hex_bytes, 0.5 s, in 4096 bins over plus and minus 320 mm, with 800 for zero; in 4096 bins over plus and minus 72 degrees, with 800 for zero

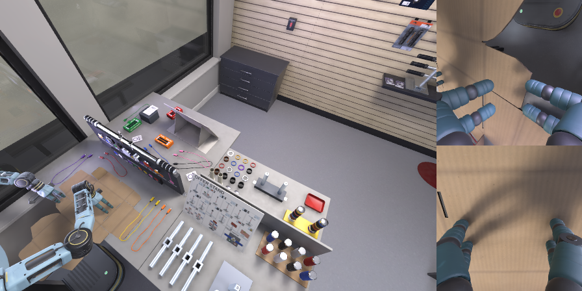R -693 1135 414, 0 100 0, -85 0 53, 112, tips 18 -66 131, 19 66 131, -19 66 131, -19 -66 131. L -947 1140 436, 53 82 -21, -76 57 31, 37, tips 19 27 111, 19 -26 111, -19 -26 111, -19 26 110. Base. Camera 1930, 2 79 62, 100 -3 0

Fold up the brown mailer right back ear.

80080080080080080017980080080080080080080080080080080080080578578A800800800ABA800800800800800800800800800800800800800802801
